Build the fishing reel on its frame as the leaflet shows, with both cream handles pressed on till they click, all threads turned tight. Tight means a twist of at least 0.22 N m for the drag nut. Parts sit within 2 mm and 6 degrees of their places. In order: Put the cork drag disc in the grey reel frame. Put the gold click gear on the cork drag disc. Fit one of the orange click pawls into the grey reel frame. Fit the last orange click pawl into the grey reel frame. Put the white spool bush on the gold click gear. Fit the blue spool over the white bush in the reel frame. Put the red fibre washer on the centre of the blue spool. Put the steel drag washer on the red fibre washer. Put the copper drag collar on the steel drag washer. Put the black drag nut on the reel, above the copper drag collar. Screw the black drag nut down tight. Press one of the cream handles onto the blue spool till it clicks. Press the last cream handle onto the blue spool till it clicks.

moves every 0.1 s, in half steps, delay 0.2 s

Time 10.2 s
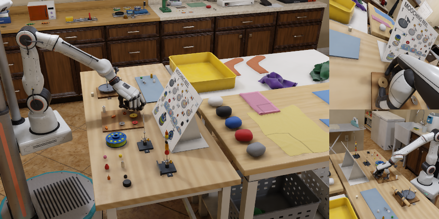C528 R451746701501600505594501466028t523532654i523601656m509562605r486557594l470555585e327633697

hold
hold
Rt501507500i500495500
hold
Ri501495500
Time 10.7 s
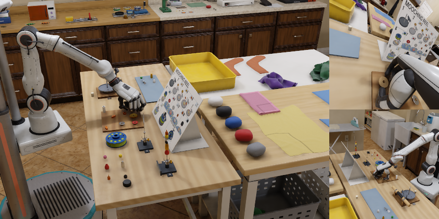C528 R451747701501600505594501466027t523533654i523601656m509562605r486557594l470555585e327633697

Rt500501500i501495500
Rt500498500i501495500
Ri500495500
Rt500500499i500499499r500500499l500500499
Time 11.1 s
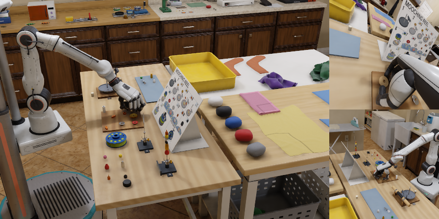C528 R451747701501600505594501466020t524536655i525594657m509562605r486557594l470555585e327633697

Rt500504499i500499499m500500497r500500496l501500497
Rt500505499m500500495l501500496
Rt500505499i500497499r500500496l501501496
Rm500500495r500500496l501501496
Rm500500496r500500496l501501496
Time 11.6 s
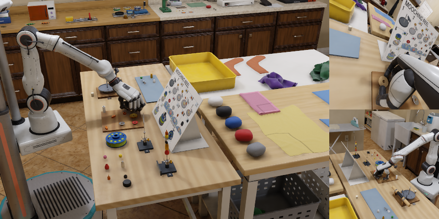C528 R451747701501600505594501466019t524538654i524593656m509562601r486557591l470555582e327633697

Rm500500496r500501496
R498496501m500500496r500501496l500501497
R498486501m501500496r500501496l500501497
R500470500500502500500i501496500m501501496
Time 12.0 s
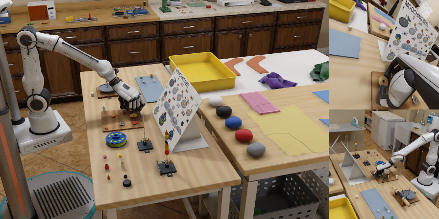C528 R451746701501600505594501466017t524539654i524593656m509562596r486557586l470557578e327633697

R500452500500504500500t501503500m500501497r499502498l500501498
R490442513500506500500r499502498
R477444535500508500500t500504499i500496498
R464454558500512500500t500505499r500501499
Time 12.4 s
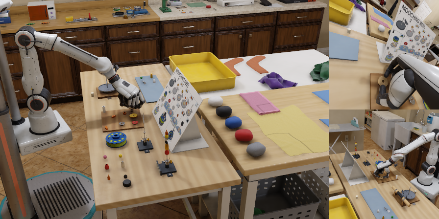C528 R450739701501600505593501464017t524539654i525592657m509563592r486559582l469558575e322633697

R454462575498514501500
R447468585500514503500
R443470591501516502500
R445472590501516502500
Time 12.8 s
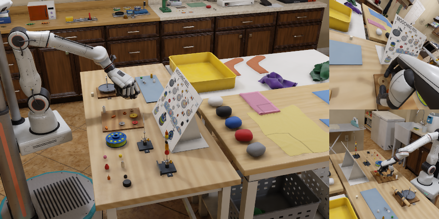C528 R442729714502600504589500455017t524539655i524592656m509563591r486560581l469558574e314633693

R445472592502514503500
R445472592502514503500
R443472591501514504500
R445472590501514504500
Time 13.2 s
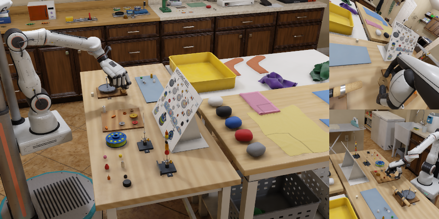C528 R430723734504600504583499445017t524539655i524592656m509563591r486560581l469558574e315633690

R443472594502516503500
R445474590502516503500
R446476588502514503500
R452486576501512504500
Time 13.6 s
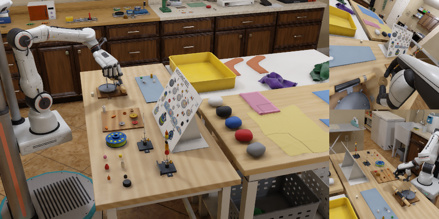C528 R418716753504600503576499435017t524539655i524592656m509563591r486560581l469558574e321633693

R460500563501510504500
R475514539502508503500
R489522518
R498522504501502502500
